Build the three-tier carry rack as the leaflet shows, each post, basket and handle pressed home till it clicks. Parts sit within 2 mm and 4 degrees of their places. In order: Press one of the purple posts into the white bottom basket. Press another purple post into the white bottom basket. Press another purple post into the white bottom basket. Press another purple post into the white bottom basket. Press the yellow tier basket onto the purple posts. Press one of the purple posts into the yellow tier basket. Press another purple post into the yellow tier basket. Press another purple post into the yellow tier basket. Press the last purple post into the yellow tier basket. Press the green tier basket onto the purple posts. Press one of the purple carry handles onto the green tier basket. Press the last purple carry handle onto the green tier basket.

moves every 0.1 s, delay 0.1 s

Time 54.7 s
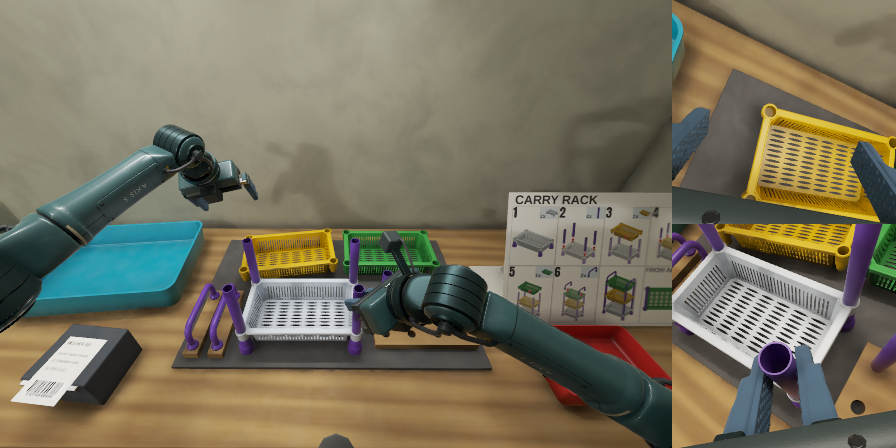C536 R507603336452569554575500566019e599591279 L437591399506584554598484514110e404558301 E500536

hold
hold
R500510500498500498500 L500507501500500500460
R500507500498500499500 L500513500500500500460
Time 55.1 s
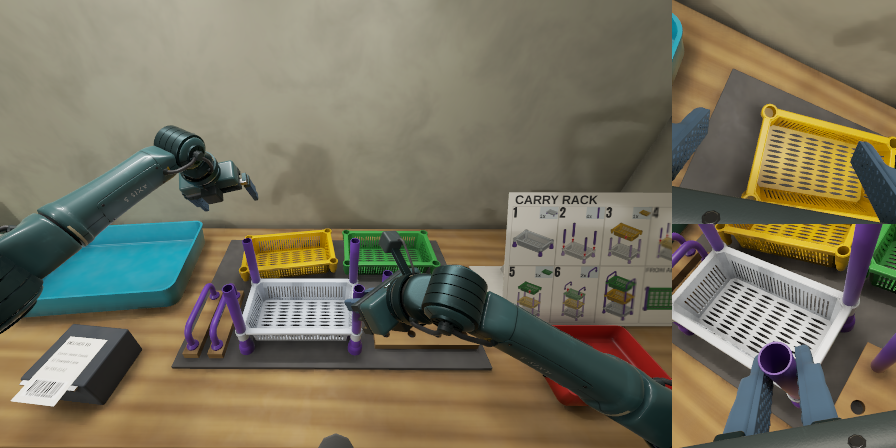C536 R507603336452569554575500566019e599591279 L437592399506584554598484514108e405558301 E500536

R500503500499500499500 L500517500500500500460
R500501500499500500523 L500517500500500500460
R500500500 L500518499500500500460
R500498500 L500517499500500500460
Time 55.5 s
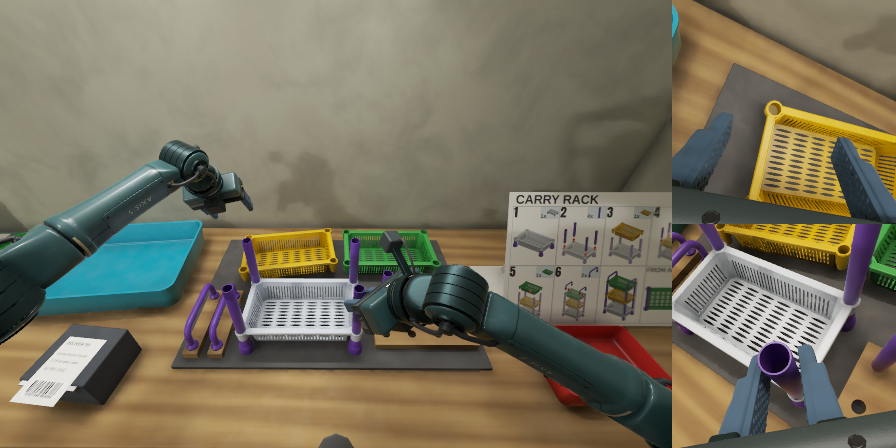C536 R507602336452569554575500566023e599591278 L437598398506584554598484514077e404561300 E500536

R502492498 L500517499
R504484495e505491505 L500517499
R506476493 L500517499
R508469491 L500517499
